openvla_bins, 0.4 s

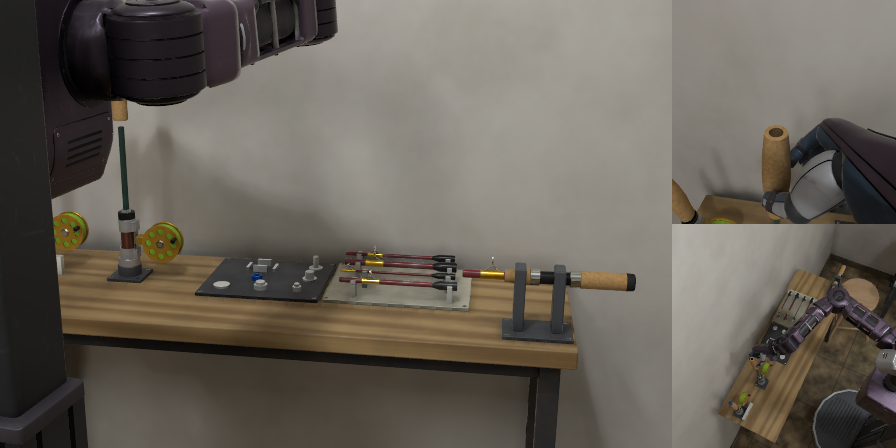R -344 -217 1521, -58 69 43, 37 -26 89, 11, tips 13 23 104, 12 56 105, 6 38 53, -8 35 47, -18 35 43. Base. Camera 537, 0 -96 -28

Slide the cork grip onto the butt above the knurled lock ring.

128 136 131 129 128 129 0 128 128 128 128 128 128 128 128 128 128 128 128 128 128 128 128 128 128
